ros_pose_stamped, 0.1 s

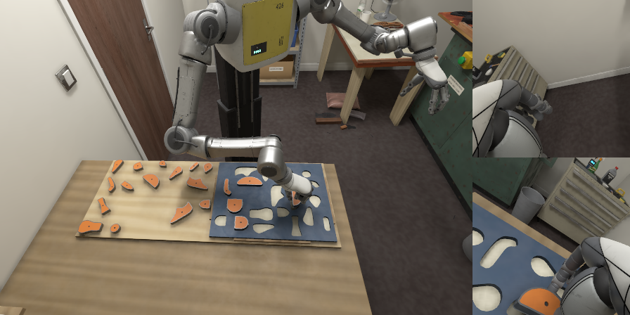R 570 -164 937, 0 0 -100, 67 74 0, 17, tips 15 28 134, 16 73 135, 7 48 68, -11 47 60. L 582 340 1162, 0 0 -100, -100 0 0, 104, tips 9 10 133, 25 -112 135, 6 -113 135, -11 -113 131. Base. Camera 892 -569 1737, -58 30 -75, 51 86 -6
right_pose: {position: {x: 0.5701, y: -0.1640, z: 0.9372}, orientation: {x: 0.358, y: 0.934, z: -0.001, w: 0.002}}
right_gripper: {position: 0.0167}
right_thumb: {thumb_x: 0.0148, thumb_y: 0.0276, thumb_z: 0.1342}
right_index: {index_x: 0.0161, index_y: 0.0729, index_z: 0.1354}
right_middle: {middle_x: 0.0070, middle_y: 0.0483, middle_z: 0.0681}
right_ring: {ring_x: -0.0106, ring_y: 0.0468, ring_z: 0.0604}
left_pose: {position: {x: 0.5822, y: 0.3404, z: 1.1619}, orientation: {x: 0.707, y: -0.707, z: 0.000, w: 0.001}}
left_gripper: {position: 0.1037}
left_thumb: {thumb_x: 0.0088, thumb_y: 0.0099, thumb_z: 0.1331}
left_index: {index_x: 0.0249, index_y: -0.1125, index_z: 0.1348}
left_middle: {middle_x: 0.0065, middle_y: -0.1125, middle_z: 0.1353}
left_ring: {ring_x: -0.0114, ring_y: -0.1133, ring_z: 0.1313}
base: {forward: 0.0000, left: 0.0000, turn_left: 0.000}

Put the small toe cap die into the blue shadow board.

right_pose: {position: {x: 0.5703, y: -0.1646, z: 0.9374}, orientation: {x: 0.358, y: 0.934, z: 0.000, w: 0.002}}
right_gripper: {position: 0.0016}
right_thumb: {thumb_x: 0.0138, thumb_y: 0.0388, thumb_z: 0.1319}
right_index: {index_x: 0.0175, index_y: 0.0624, index_z: 0.1330}
right_middle: {middle_x: 0.0070, middle_y: 0.0483, middle_z: 0.0680}
left_pose: {position: {x: 0.5823, y: 0.3406, z: 1.1618}, orientation: {x: 0.707, y: -0.707, z: 0.000, w: 0.001}}
